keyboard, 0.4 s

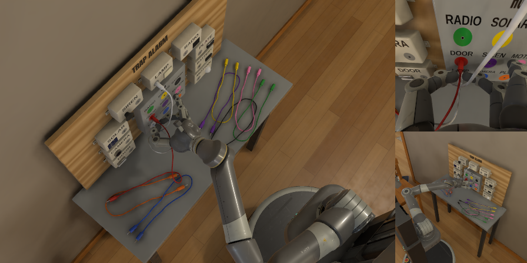R -100 1341 586, -72 39 58, 63 0 78, 6, tips 0 -17 159, 30 107 170, 0 12 162, -30 109 168. Base. Camera 1490, 2 92 38, 100 -3 0

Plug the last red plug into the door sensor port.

> d2 s2 z55 thumb 0 -8 1 index 0 7 -7 middle 0 10 2 ring 0 6 -4
